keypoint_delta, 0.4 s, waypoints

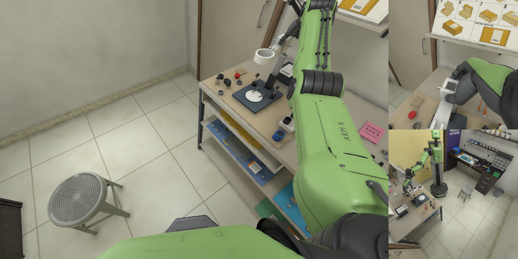R 391 323 702, -20 89 42, 78 -12 62, 38, tips 16 20 125, 23 73 125, 6 72 125, -11 43 55. Base. Camera 617, 0 82 58, 100 0 0

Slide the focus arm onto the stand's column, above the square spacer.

R536498497502493513482501492t504540485i498482495m499482493r500500500 B500500500
